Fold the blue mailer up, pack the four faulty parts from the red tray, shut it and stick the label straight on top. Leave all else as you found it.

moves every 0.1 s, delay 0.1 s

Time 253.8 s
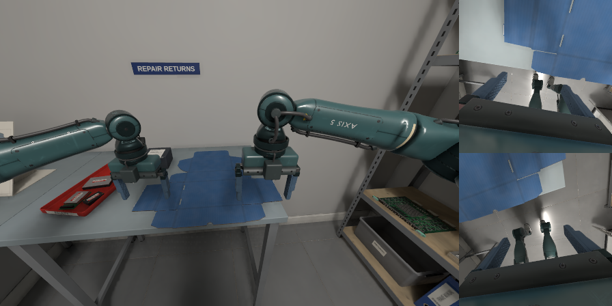C528 R519571322500600501600500503110e591528301 L437583335500600499600500503110e385538284 E498528

hold
R500498500 L500498500
R500493500e500493500 L500493500e500493500
R500486500e500486500 L500487500e500486500
R500480500e500480500 L500480500e500480500
R500476500e500478500 L500476500e500478500
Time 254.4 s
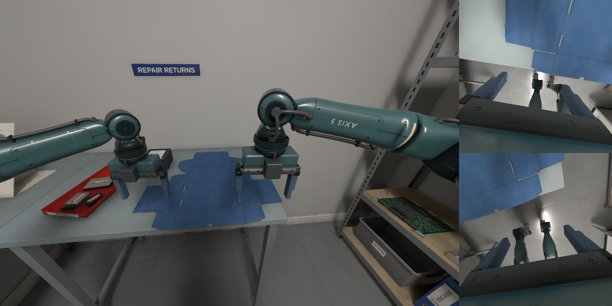C528 R519570322500600501600500503110e591527301 L437582335500600499600500503110e385538284 E498528

R500473500e499476500 L500472500e501476500
R500476500e500478500 L500476500e500478500
R500478500e500478500 L500478500e500478500
R500479500e500478500 L500479500e500478500
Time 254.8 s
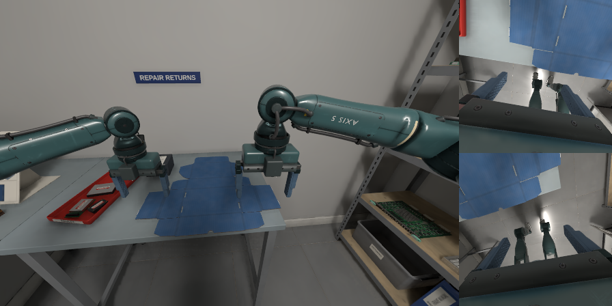C528 R519569322500600501600500503110e591526301 L437581335500600499600500503110e385536284 E498528

R500478500e500478500 L500478500e500478500
R500478500e500478500 L500478500e500478500
R500479500e500478500 L500479500e500478500
R500479500e500478500 L500479500e500478500
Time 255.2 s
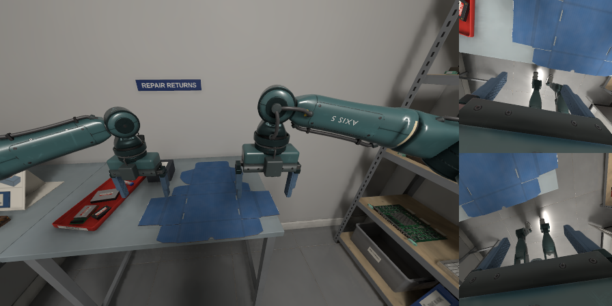C528 R519569322500600501600500503110e591526301 L437581335500600499600500503110e385536284 E498528

R500478500e500478500 L500478500e500478500
R500478500e500478500 L500477500e500478500
R500479500e500479500 L500479500e500479500
R500481500e500480500 L500481500e500480500
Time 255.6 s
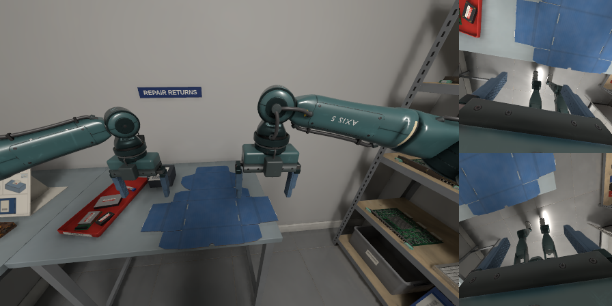C528 R519569322500600501600500503110e591526301 L437581335500600499600500503110e385536284 E498528

R500484500e501482500 L500485500e500482500
R500490500e501486500 L500490500e499486500
hold
hold
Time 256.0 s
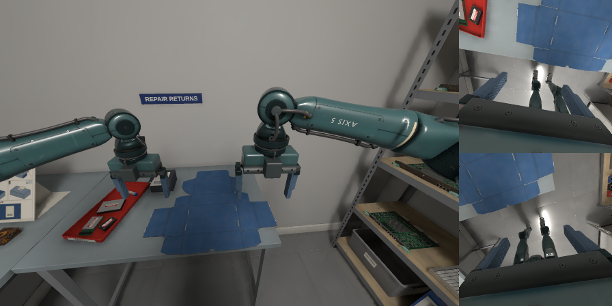C528 R519570322500600501600500503110e591527301 L437582335500600499600500503110e385538284 E498528

hold
hold
hold
B502501500
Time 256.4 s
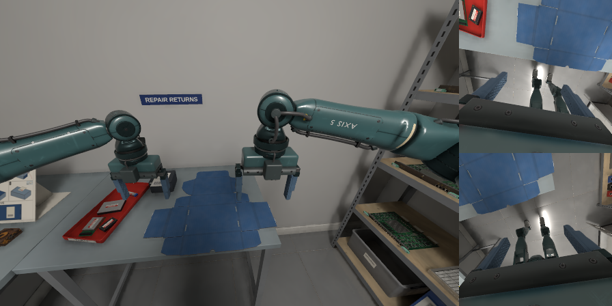C528 R519571322500600501600500503110e591527301 L437583335500600499600500503110e385538284 E498528

B510504502
B522508505
B536513507
B547518509
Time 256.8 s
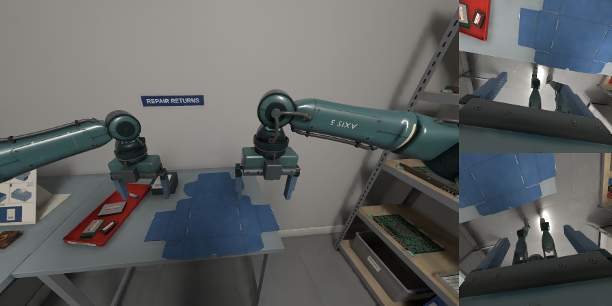C528 R519571322500600501600500503110e591527302 L437582336499600499600501503110e384538284 E498528

B555522511
B559523512
B560523512
B557522511
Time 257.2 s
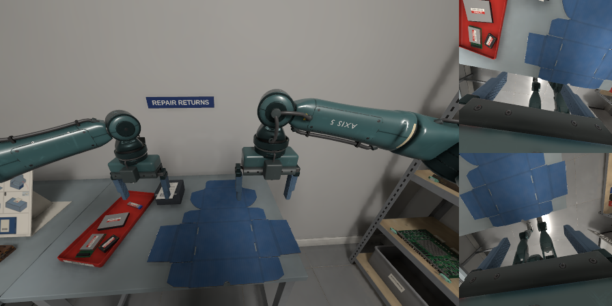C528 R519571322500600501600500503110e593527298 L437583335500600499600500503110e386538281 E498528

B551520510
B541516509
B530512507
B517507504
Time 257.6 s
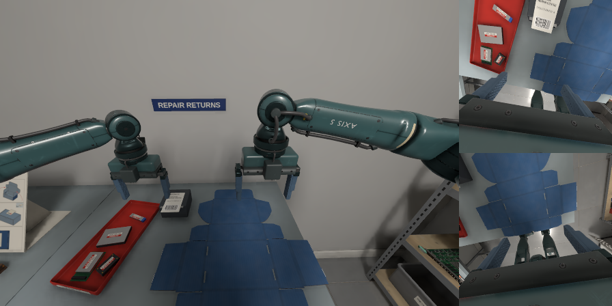C528 R519571322500600501600500503110e592527299 L437583335500600499600500503110e386538282 E498528

hold
hold
hold
hold
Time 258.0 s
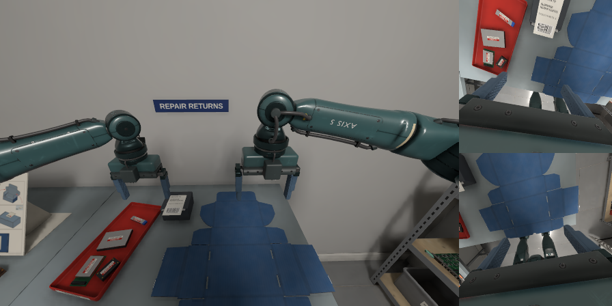C528 R519571322500600501600500503110e591527302 L437583335500600499600500503110e384538284 E498528

hold
hold
hold
E501501
E510514
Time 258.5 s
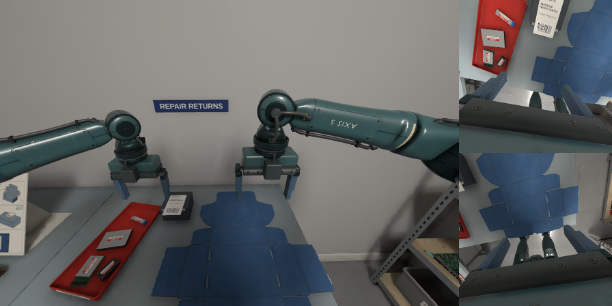C528 R519571322500600501600500503110e591527301 L437583335500600499600500503110e385538284 E498528

E524535
E535550
E533548
hold
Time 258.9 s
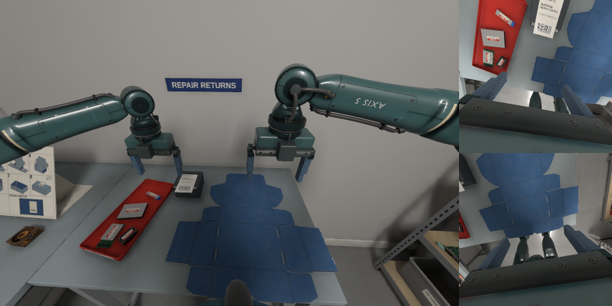C536 R528568321500600501600500494110e597524293 L447580341500600499600500494110e390535295 E504536

hold
hold
hold
hold
hold
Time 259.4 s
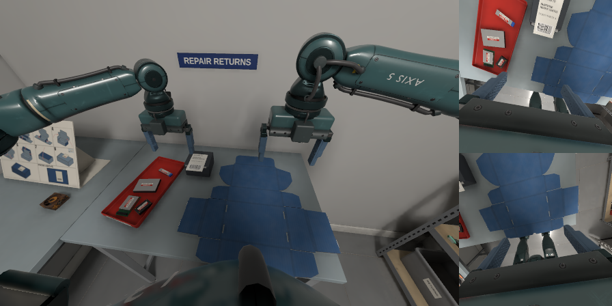C540 R533566320500600501599500489110e601523289 L453578345500600499599500488110e394533301 E507540

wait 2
R498501499499501502500
R494503496498503504500
R489505494496505507500
R485506491494508510500e503505499
R481506489492511513500e506506497
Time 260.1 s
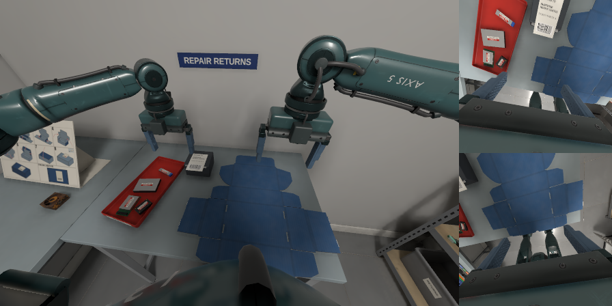C540 R530567318494600498599505485110e601524289 L453578345500600499599500488110e394533301 E507540

R476504486490513516500e507509497
R472502484487516518500e508512497
R469499483484519520500e509513496
R467495484481522521500e510515495
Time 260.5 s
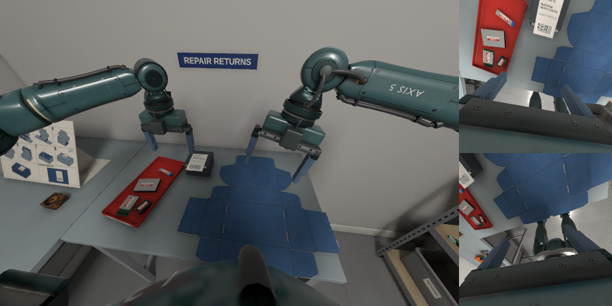C540 R519569312468594485589524461110e604529287 L453578345500600499599500488110e394533301 E507540

R466490485476525523500e512517493
R466484487472528524500e512517492
R468478492468531524500e512519491
R472472498463532523500e512518490
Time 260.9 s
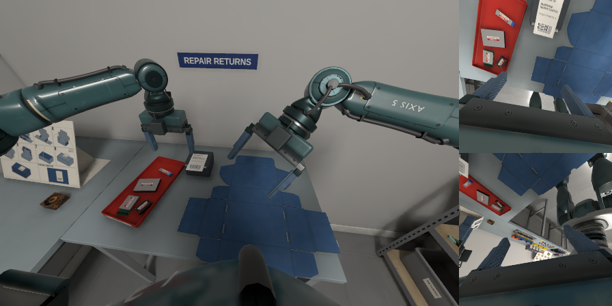C540 R505564306433569475557527423110e609536284 L453578345500600499599500488110e394534301 E507540

R477469507458533523500e512518489
R483467517454534523500e511519489
R491469527449535524500e513521486
R501474536446535524500
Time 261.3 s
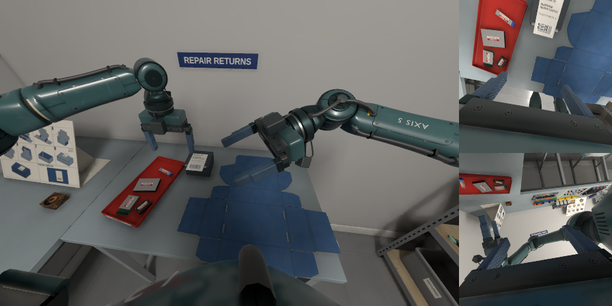C540 R497552308408534481516490402110e613541281 L453578345500600499599500488110e394533301 E507540

R511483544443534524500
R521495550441534524500
R530508552440534524500
R539522551438534524500
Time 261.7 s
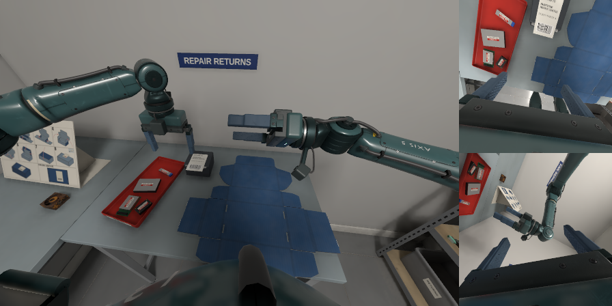C540 R500545325402499519489420441110e618549274 L453578345500600499599500488110e394533301 E507540

R545537546439534525500
R550552538440534524500
R553564527441535523500
R554571512444535522500e509508480
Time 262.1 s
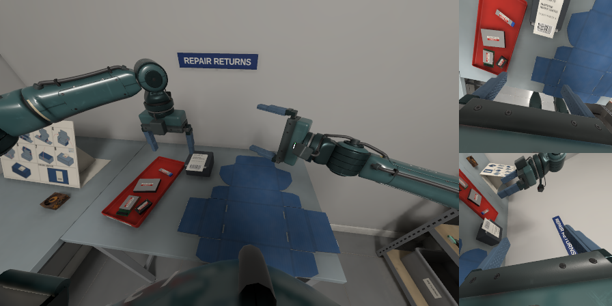C540 R518560344423506564514404526110e622555266 L453578345500600499599500488110e394533301 E507540

R553576497447536519500
R551577483449536517500
R548574470452536514500
R544569460455535511500
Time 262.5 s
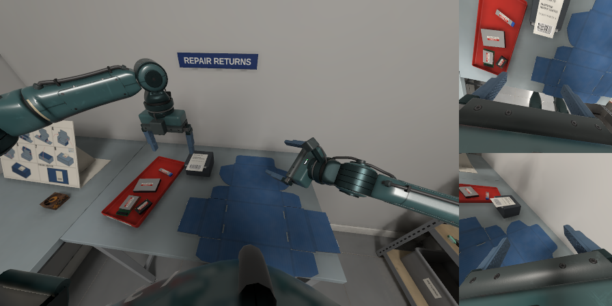C540 R543594343458551575567462564110e626559256 L453578345500600499599500488110e394533301 E507540

R540562451458533507500
R535554445461531505500
R531544443465529502500
R527535443469526500500
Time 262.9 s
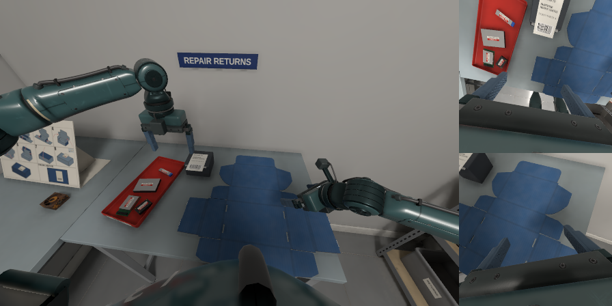C540 R559618322481585549594501535110e628560249 L453578345500600499599500488110e394533301 E507540

R523526446473523498500
R519519451476519497500
R515514457480516497500
R512509464483513497500
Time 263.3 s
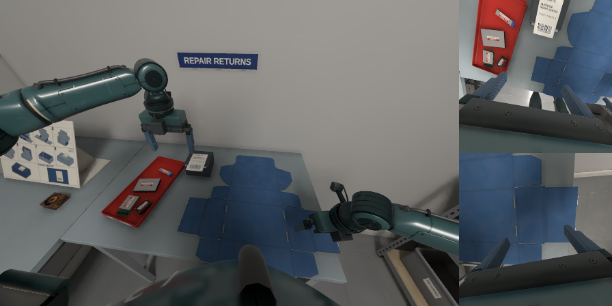C540 R568629300494598517600505502110e630559245 L453578345500600499599500488110e394533301 E507540

R509506471487510497500
R506503480491507497500e500503497
R504502489495504498500e500504497
R502501496
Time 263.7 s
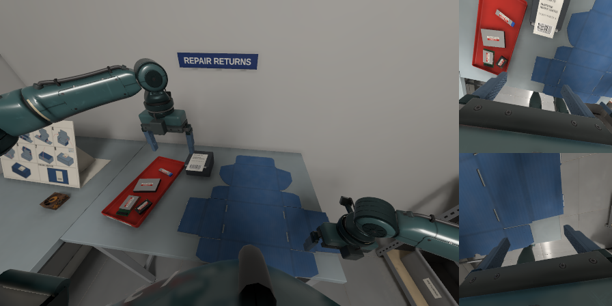C540 R572631289500600501599500488110e630560244 L453578345500600499599500488110e394533301 E507540

hold
hold
R499500500500500500460 L506506493500500500460
R499500500500500500460 L513514485500500500460
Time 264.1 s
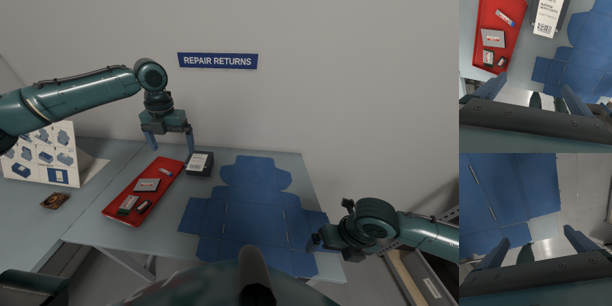C540 R572631289500600500599500488110e630560243 L453578345500600499599500488110e394533301 E507540

R500500500500500500460 L522523475500500500460
R500500500500500500460 L529529468500500500460
R500500500500500500460 L533532464500501499460
R500500500500500500460 L533533464500500499460
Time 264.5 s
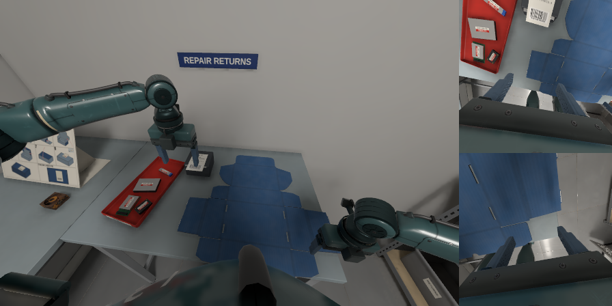C540 R572631289500600500599500487077e630560243 L463588334499600500599501488078e396538303 E507540

R500500500500500500460 L532533463500500499460e517512512
R500500500500500500460 L532533463500500500460e520513513
R500500500500500500460 L532533463500501500460e524515514
R500500500500500500460 L533533463499500499460e530516515
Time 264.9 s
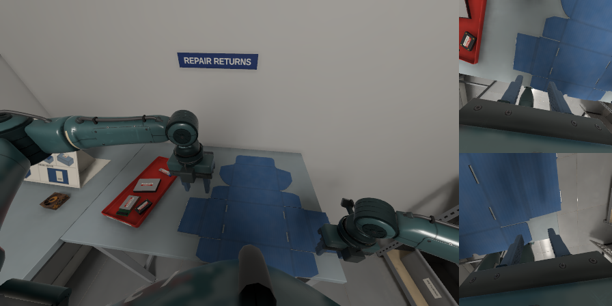C540 R572631289500600500599500488046e630560243 L475600321499600500599501488046e402542307 E507540

R500500500500500500464 L533532464499500499463e532520514
L531533465e534524512
L529537468e534526509
R500501500 L523542473e530527505
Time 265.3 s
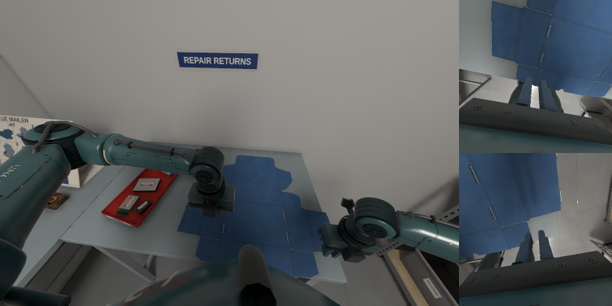C540 R572631289500600500599500487005e630560243 L490616304500600500599500488006e419553314 E507540

L515538484
L506529493
L501516499
hold
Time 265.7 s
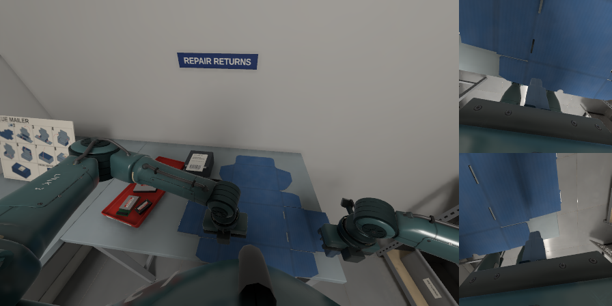C540 R572631289500600500599500488000e630560243 L496630298499600500599501488000e424560314 E507540

hold
hold
L500500500
R500502500 L500502500
R500514498500499500500 L501514501
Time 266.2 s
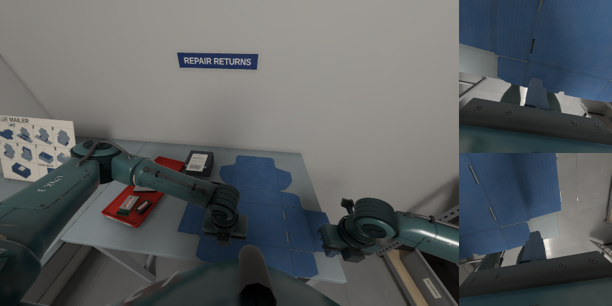C540 R572631289500600500599500488000e630560244 L496631298500600500599500488000e424561314 E507540

R500527497 L501527503
R499536498 L501535502
R497536500 L500535501
R488524501 L500524500
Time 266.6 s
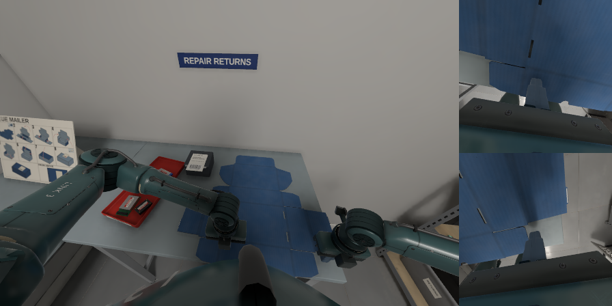C540 R572642288500600500599500488000e629564244 L496642299500600500599500488000e425566313 E507540

R481508502 L500509500501500499500
R479502502
R485499501
R488492501
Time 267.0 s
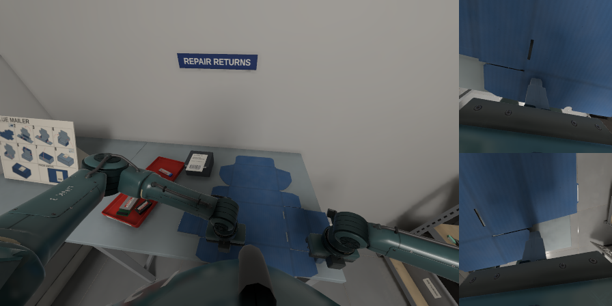C540 R569645289503600500599497488000e626568248 L495645299499600501599501488000e425569312 E507540

R489484501500499504500
R487476502
R483474502
R477474503
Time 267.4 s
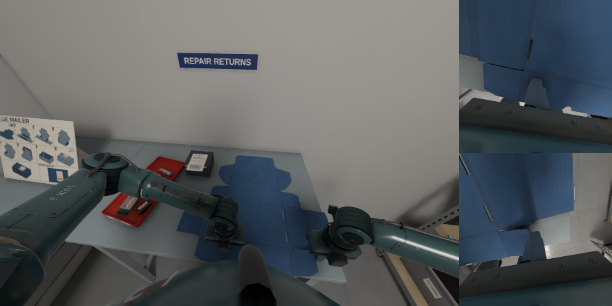C540 R566637289502600499599498488000e626567249 L495645299499600501599501487000e425569312 E507540

R472477504
R465482504
R461490504e483512529
R461500505 L502505500499500499500
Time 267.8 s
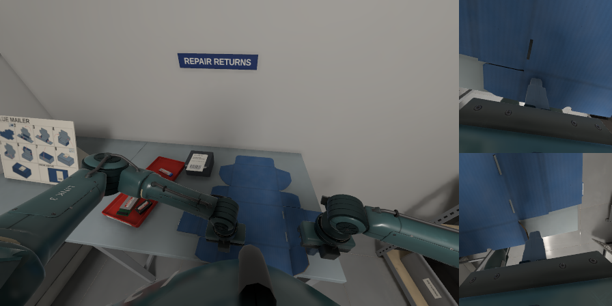C540 R556629290501600500599499488000e624568255 L495645299499600501599501487000e425569312 E507540

R464507505
R468519504
R474529503 L500503500
R484534502 L492493501e490491501
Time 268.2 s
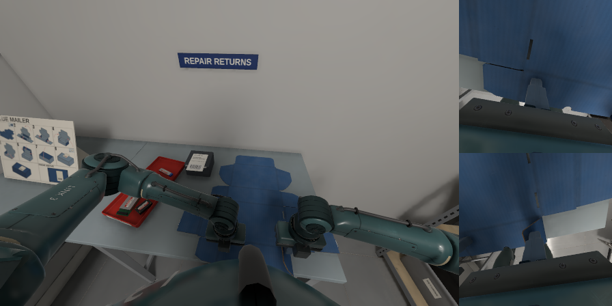C540 R542634291500600500599500489000e614576266 L496645299499600500599501487000e425569312 E507540

R493533501 L480482503
R498521500500500500500 L463480505
L450489507
L445503508
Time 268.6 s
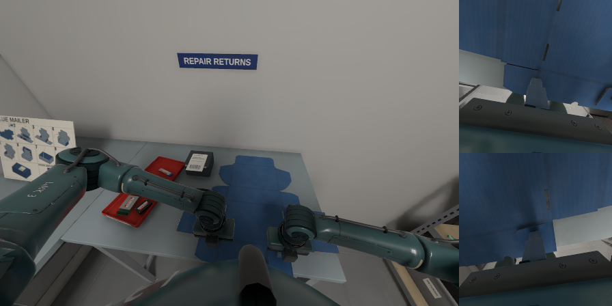C540 R539643292500600501599500489000e609582267 L485639301500600500599500487000e416564311 E507540

L451513508e456492477
L468518505e475497485
L486518503
L506511500
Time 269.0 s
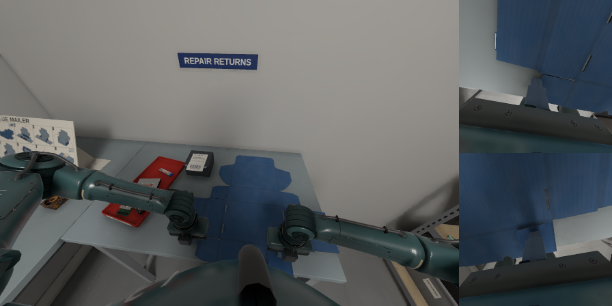C540 R539643292500600501599500489000e610582267 L468644303500600500599500487000e399560303 E507540

L518503498
L517499498
L515496499
R498509500 L512489499
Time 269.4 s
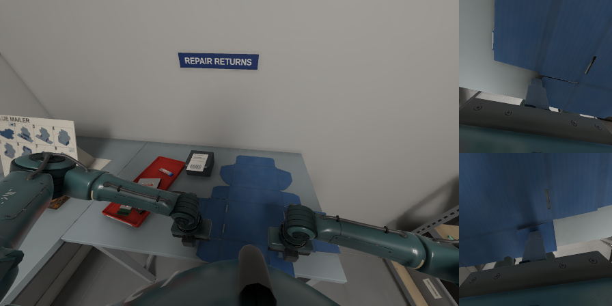C540 R540643292501600500599499489000e610582267 L470645303497600500599503488000e402562304 E507540

L512481499
L515476499
L518475498
L523476497
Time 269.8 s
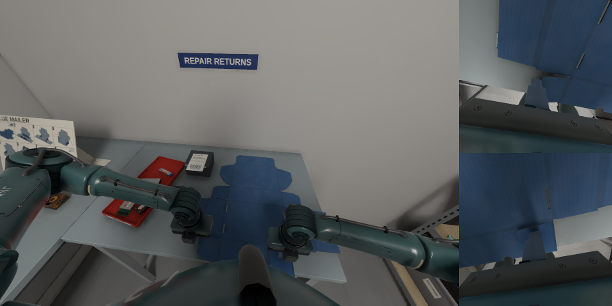C540 R540643292501600500599499489000e610582267 L472637302498600500599502488000e402558306 E507540

L528478497e519491513
L533483496e526495515
L537490495
L539501495
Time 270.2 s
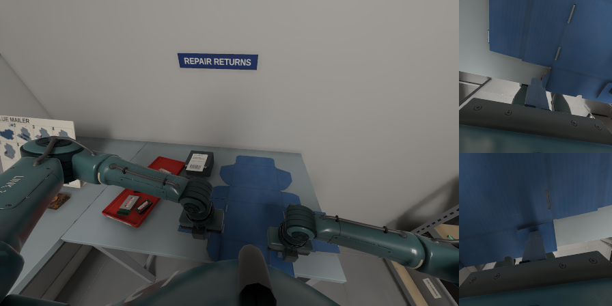C540 R539643292501600501599499489000e610582267 L481628301499600500599501488000e408556310 E507540

L538512495
L532526496
L527533497
L518534498
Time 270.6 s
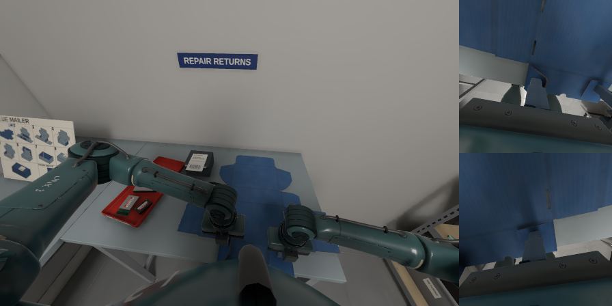C540 R539643292501600500599499489000e610582267 L497636299500600500599500488000e426563314 E507540

L509532499e513516497
L502521500
L500508501
hold
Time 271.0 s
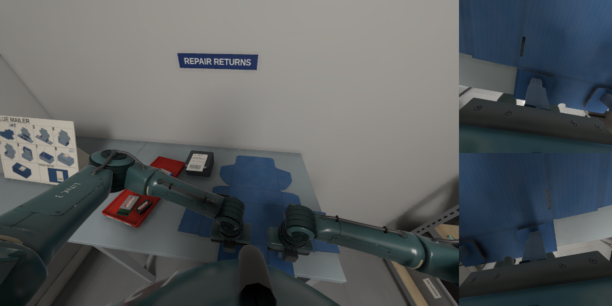C540 R539643292501600501599499489000e610582267 L499644299500600500599500487000e429567314 E507540

L500505501
R497509499 L500505500
R497509494 L499505495
R496509489 L498505490
R495509483 L497505484
R496507480 L497504482
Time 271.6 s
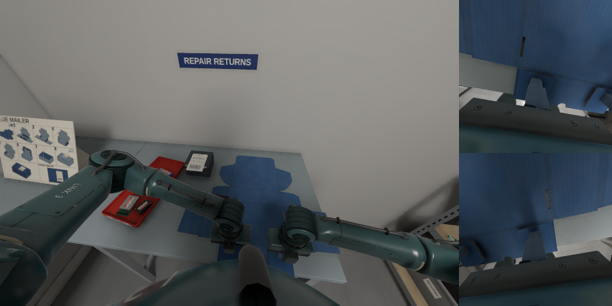C540 R539643291501600502599500488000e610582266 L499644298500600501599500488000e429568313 E507540

R500496486 L496494488
R506484493 L494482495
R516473498e515480497 L486472502
R524470499 L477471504
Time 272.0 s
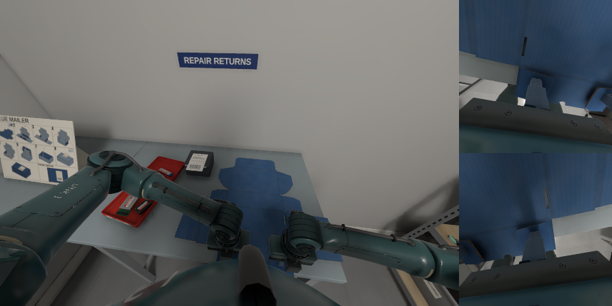C540 R539640286500600500599500489000e611582264 L497640293500600500599500487000e427567313 E507540

R533476504 L472477513e469477497
R539483513 L473483523
R542491532 L491491540
R542497549 L511498555
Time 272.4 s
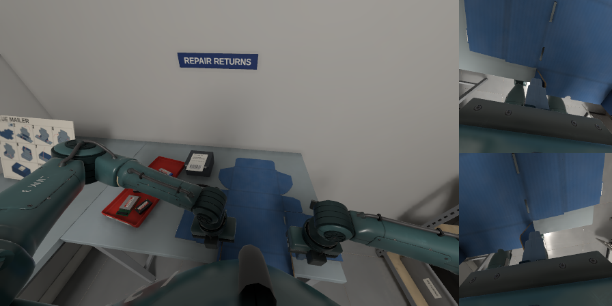C540 R552630288500600500599500489000e621571259 L487630298500600500599500487000e415558312 E507540

R540501559 L525502563
R538503562 L529503563e532496511
R533508561501500500500 L527508560501500500500
R528514558 L523514558
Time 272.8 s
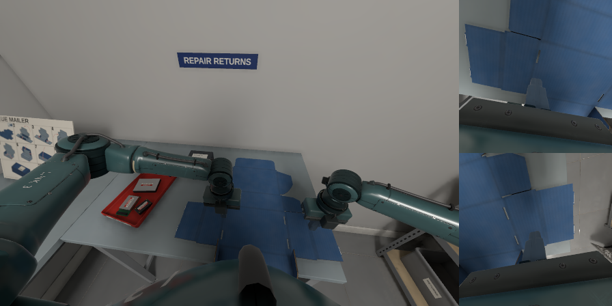C540 R570630313500600499599500489000e622566261 L496630325500600499599500488000e426556315 E507540

R520521551 L516521548
R511524540e482508523 L510523538
R504517522 L504517521
R500507508
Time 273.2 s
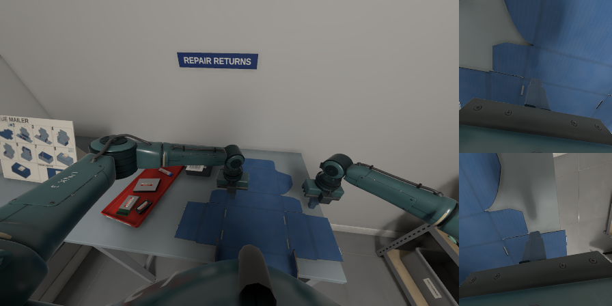C540 R577638332500600499599500489000e615569270 L501638344500600499599500488000e436561316 E507540

L500501500
hold
hold
hold
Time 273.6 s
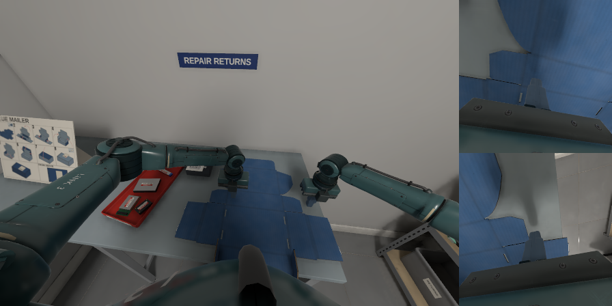C540 R577639333500600500599500489000e615569270 L502639344500600500599500487000e436561316 E507540

hold
R500501499
hold
R500501500
hold
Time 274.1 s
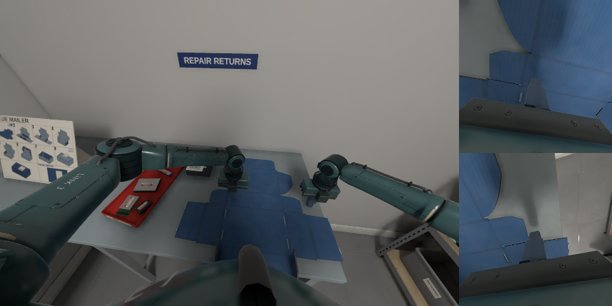C540 R577639333500600500599500489000e615569270 L502639344500600500599500488000e436561316 E507540

hold
R499514501 L499515501
R497525501 L498527501500501501500
R488521501 L499523500
R481507503 L500508500
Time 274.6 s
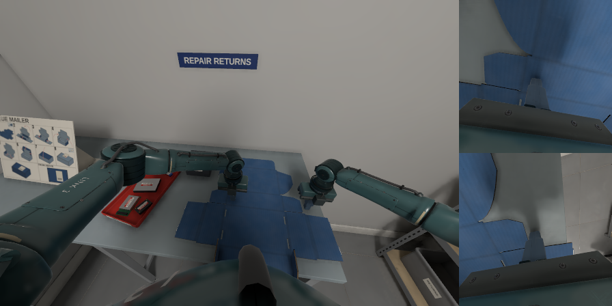C540 R576645334500600500599500488000e613572271 L501645345499600500599501487000e437564315 E507540

R482500503
R488497502500500501500 L500507500500500499500
R491490502
R492482501
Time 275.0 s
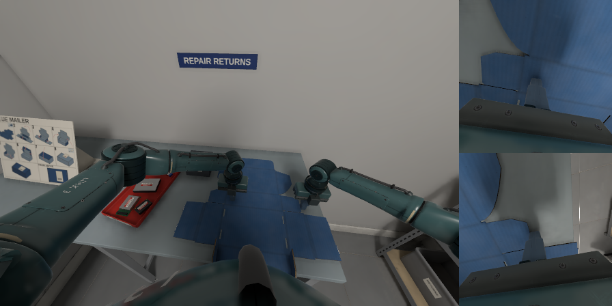C540 R573644334502600500599498488000e611573273 L501645345500600500599500487000e437564315 E507540

R490477502
R486476502
R480476503
R474477504
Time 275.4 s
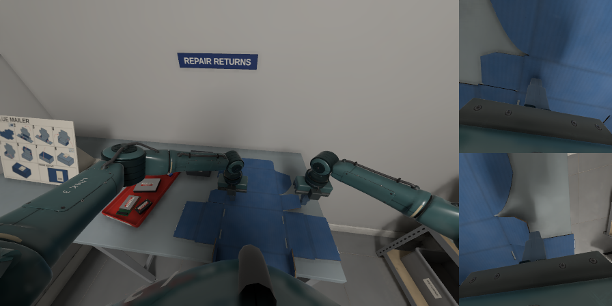C540 R570635335502600500599498488000e612570273 L501645345500600500599500487000e437564316 E507540

R468482504e490495514
R463489505
R462500505
R464508505500500501500
